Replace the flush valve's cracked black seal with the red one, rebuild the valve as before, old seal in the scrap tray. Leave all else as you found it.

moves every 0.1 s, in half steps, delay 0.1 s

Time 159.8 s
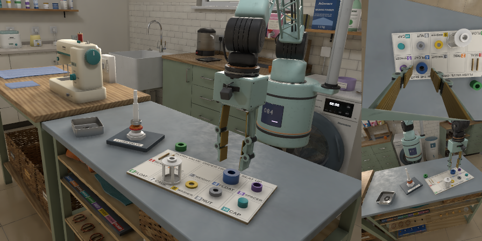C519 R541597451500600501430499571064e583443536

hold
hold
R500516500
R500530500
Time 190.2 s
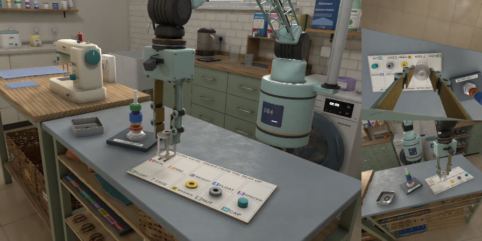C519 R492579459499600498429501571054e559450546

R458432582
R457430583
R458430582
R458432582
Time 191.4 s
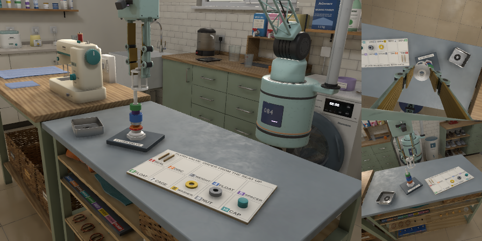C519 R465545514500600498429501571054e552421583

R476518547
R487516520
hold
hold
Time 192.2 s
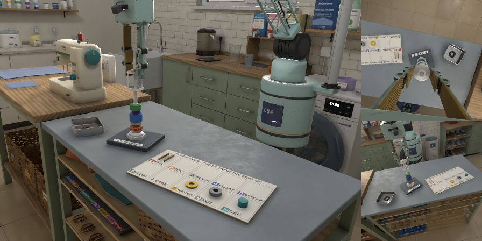C519 R461550522500600500429500571054e549421588

R500554500
R500556500
R500558500
R500554500
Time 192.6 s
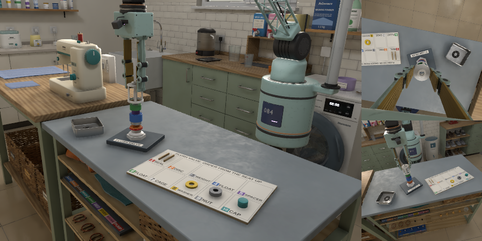C519 R461562522500600500430500571054e546425586

R500552500
R500550500
R500548500
R500534500
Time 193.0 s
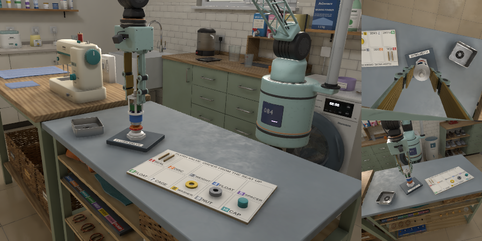C519 R461573522500600500430500571054e543429584

R500522500
hold
R500504500
hold
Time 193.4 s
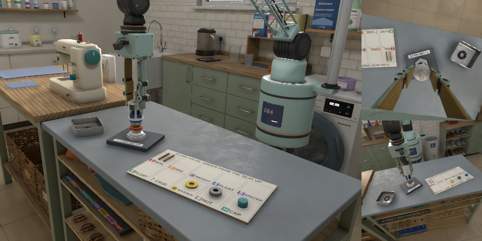C519 R461577522500600500430500571054e542431583

hold
R500500500500500500513
hold
hold
hold
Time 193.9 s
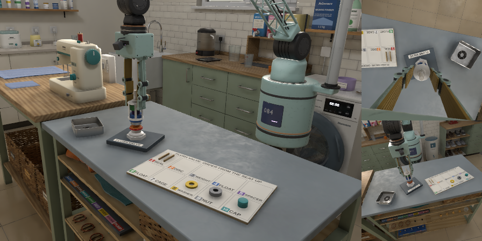C519 R461577522500600500430500571063e542431583

hold
hold
R500488500
R500464500
R500432500
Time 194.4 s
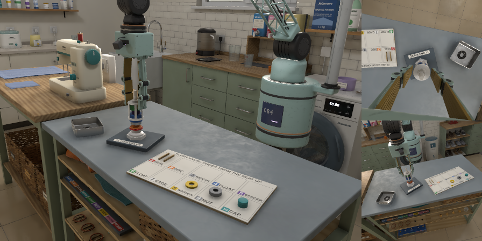C519 R461575522500600500430500571067e542430583

R502402499
R512400482500500500484
R531422453
R549460425
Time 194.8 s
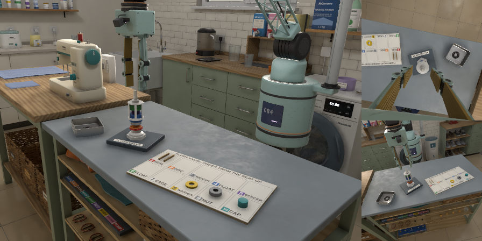C519 R463557520499600499430500571060e548423586

R559496408
R562522404
R560542406
R558552409
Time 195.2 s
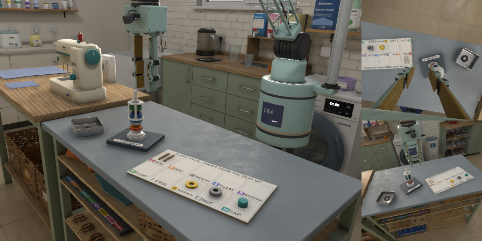C519 R474556502499600500430499571051e554424577

R556554411
R556556411
R557556412
R559556411
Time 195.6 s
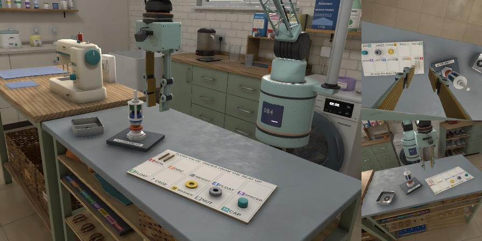C519 R486567483500600501430499571051e557432564

R557556412
R557556412
R557556412
R556556411
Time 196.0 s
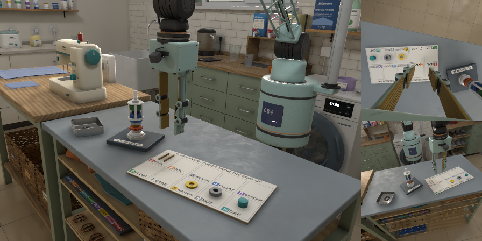C519 R498579465500600501430499571051e561442551

R556558413
R551564421
R545578430
R530582451
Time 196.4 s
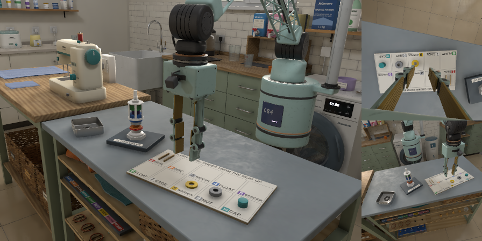C519 R509591448500600501430499571051e565454538

R516572473
R504546492
hold
R499504503
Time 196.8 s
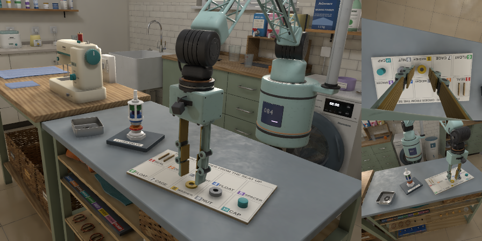C519 R512604443500600501430499571051e566464531

R498498501
hold
hold
R500510500
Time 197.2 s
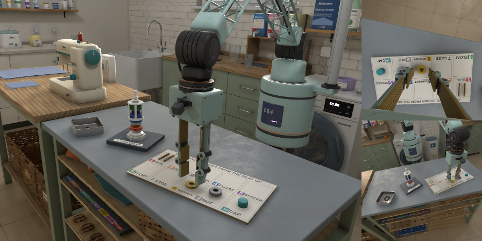C519 R512604443500600500429500571051e566464532

R501520502
R501526502
R500518500
R500510500
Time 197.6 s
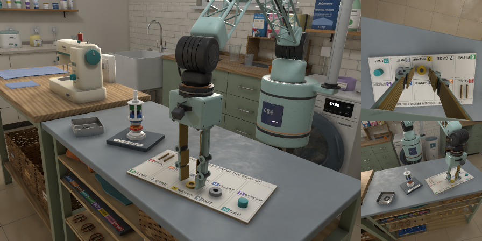C519 R512608443500600500429500571051e566465531

hold
R500500500500500500472
hold
hold
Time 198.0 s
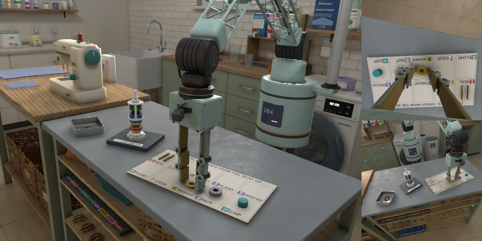C519 R512608443500600500429500571049e565466531

hold
hold
hold
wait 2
R500478500
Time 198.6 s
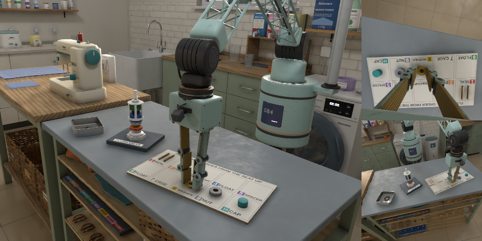C519 R512609443500600500429500571032e565466531

R498452504
R487428523
R470424546
R457428566
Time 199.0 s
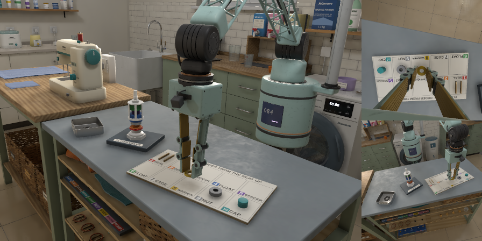C519 R510599446499600499429500571032e566460534

R450434576
R447440583
R448440584
R448440582
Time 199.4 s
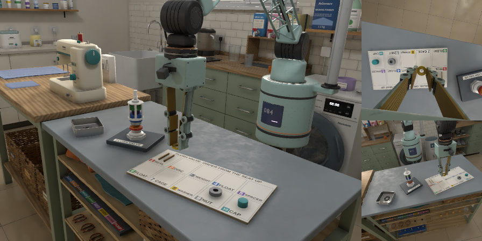C519 R500585462500600498430501571032e562447546

R447440580
R446440581
R446440581
R446442581
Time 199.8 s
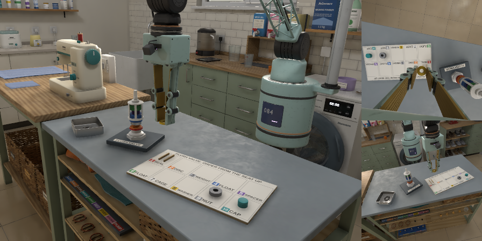C519 R489572478500600498429501571032e559436558

R447442583
R445442584
R445450584
R443462588
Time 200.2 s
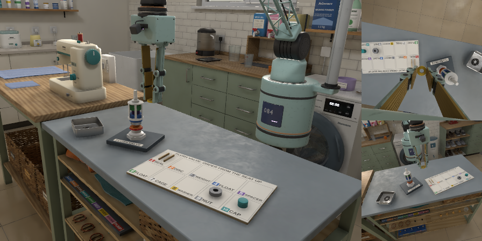C519 R478561495500600498429501571032e556428570

R441474592
R439486593
R443496588
R456510567
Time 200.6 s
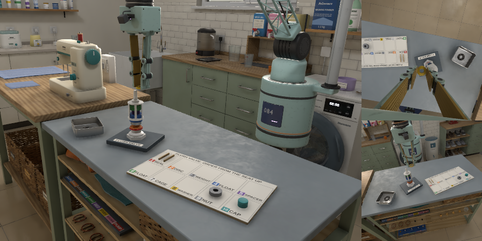C519 R466556514500600499429501571032e551423582

R472518545
R487516520
hold
hold
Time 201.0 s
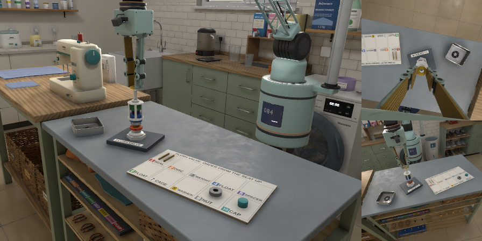C519 R461558523500600499430501571032e547424587

hold
R502518499
R500534500
R499546498
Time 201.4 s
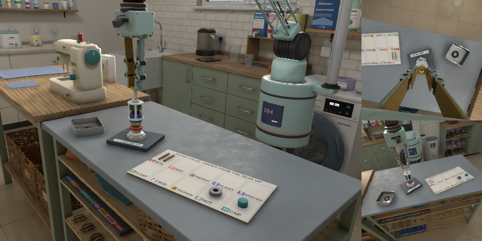C519 R461560522500600500429500571032e547424586

R500540500
R500532500
R500522500
R500512500
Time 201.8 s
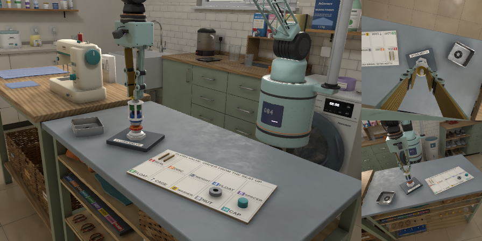C519 R461568522500600500429500571032e545427584

hold
hold
hold
R500500500500500500513
hold
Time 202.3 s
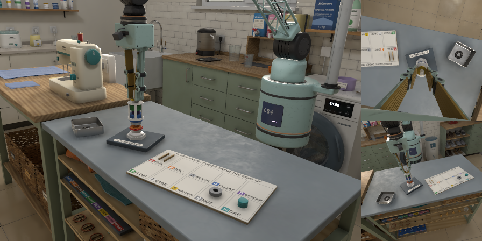C519 R461569522500600500429500571032e544427584

hold
hold
hold
hold
R500488500
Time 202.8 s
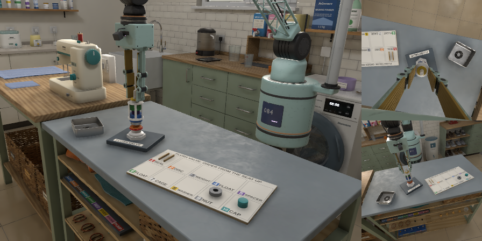C519 R461569522500600500429500571045e544427584

R500466500
R506440491500500500506
R520424475
R538436451
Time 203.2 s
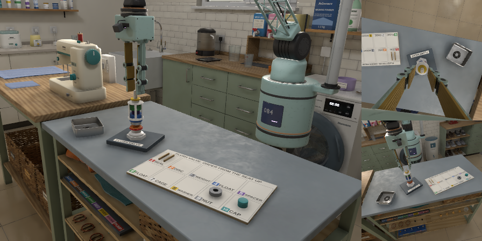C519 R462561521500600499430500571046e546425585

R554468429
R563504413
R567524408
R566532411
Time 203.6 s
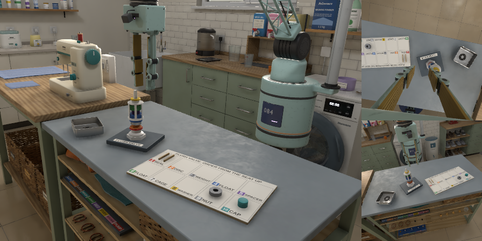C519 R473555507499600500430500571051e553423580

R566540414
R564542415
R564540415
R562542416
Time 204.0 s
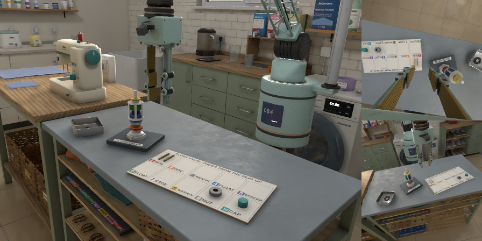C519 R486563489499600501430499571051e558428568

R562542416
R564542415
R564542415
R563540418
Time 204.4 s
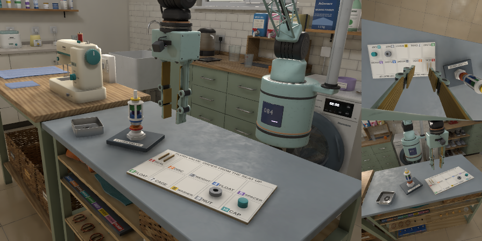C519 R499572471499600501430499571051e563435556

R562542416
R564542415
R564542415
R562542416
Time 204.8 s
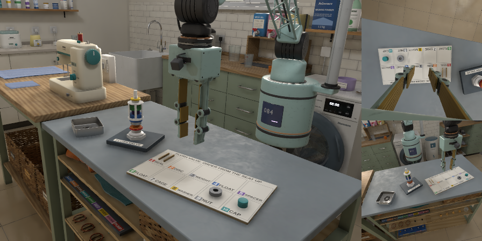C519 R512580454500600501430499571051e569444544

R562544416
R557554422
R550568434
R534572454
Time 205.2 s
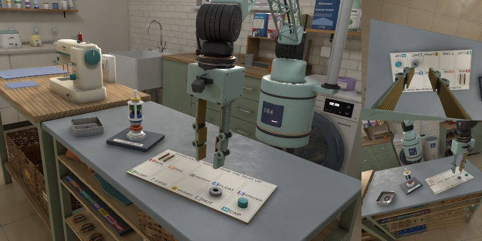C519 R524590437500600501430499571051e574455532

R518566476
R504544492
hold
R498504501
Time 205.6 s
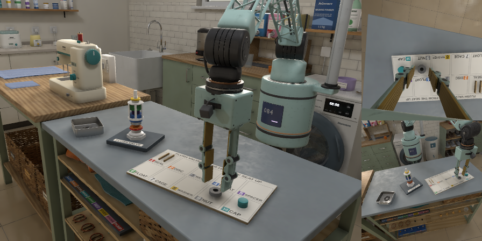C519 R528602432500600501430499571051e576465526

hold
hold
R500516500
R502530499
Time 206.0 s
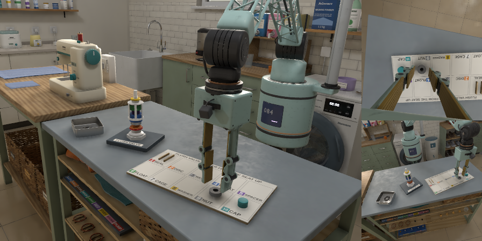C519 R528602432500600500430500571051e576464526

R502536499
R502526499
hold
R500504500
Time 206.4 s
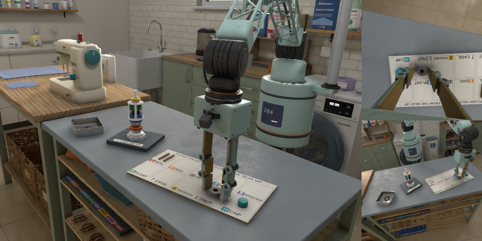C519 R528608432500600500430500571051e575467525

hold
R500500500500500500460
R500500500500500500460
R500500500500500500460
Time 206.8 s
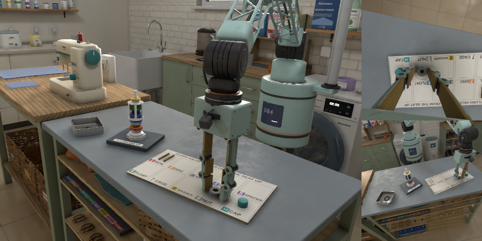C519 R528609432500600500430500571044e575467525

R500500500500500500463
hold
R500500500
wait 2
R500476500
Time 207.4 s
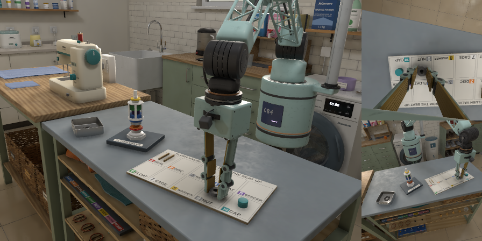C519 R528608432500600500430500571032e575467525

R496450505500494500500
R482428524500470500500
R464432547502442499500
R448438570502428499500
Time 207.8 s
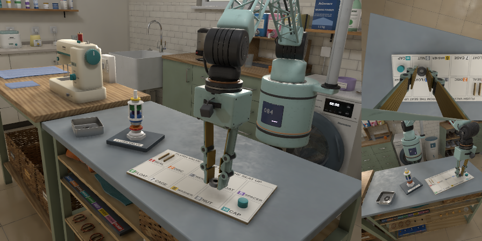C519 R527600434499600499424500565032e576462528

R438442581502426499500
R436446585502426499500
R436448585504424499500
R436448585504426499500
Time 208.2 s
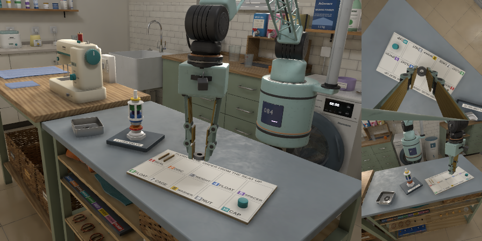C519 R515588449500600498402500517032e570448540

R436450585504426499500
R434448586503426501500
R435448583503424501500
R438448584503426501500
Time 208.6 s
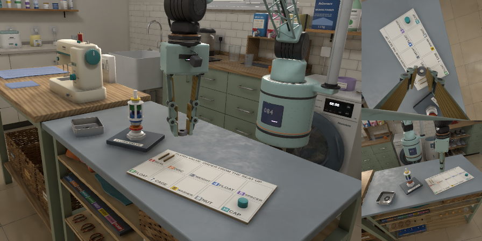C519 R502577467500600498406500465032e564438552

R438452581504428502500
R438452581504430502500
R440452580503430501500
R440452580503428501500
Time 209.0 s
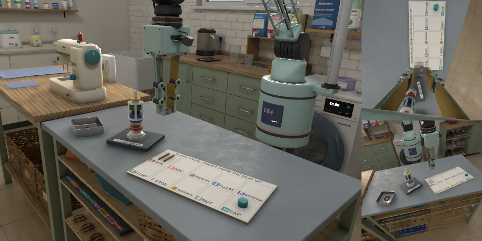C519 R490567484500600499437499422032e560430564

R438454581503428501500
R435464583503428501500
R433474584503428501500
R433484587501428502500
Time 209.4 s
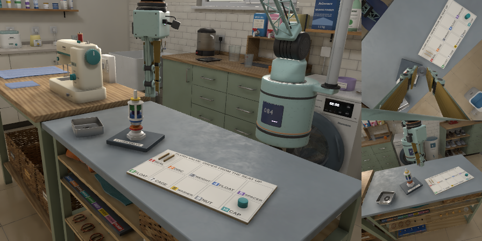C519 R477558501500600499484499401032e555425575

R434492589501430502500
R443504578501440502500
R460516555503456501500
R478518529504474502500
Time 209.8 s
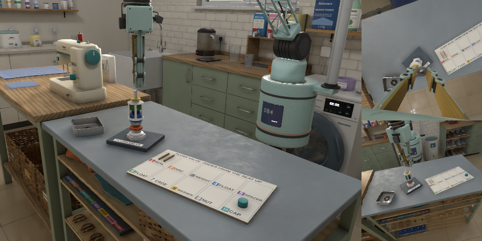C519 R464556518501600498532498405032e549423585

R490512511
hold
hold
hold
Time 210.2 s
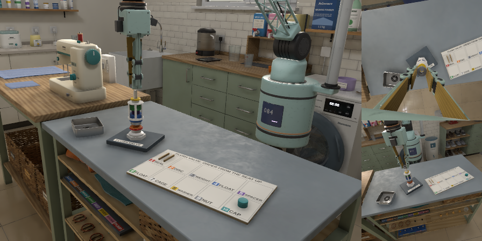C519 R461558523500600500543500410032e547424586

R500514500
R500526500
R500532500
R500526500
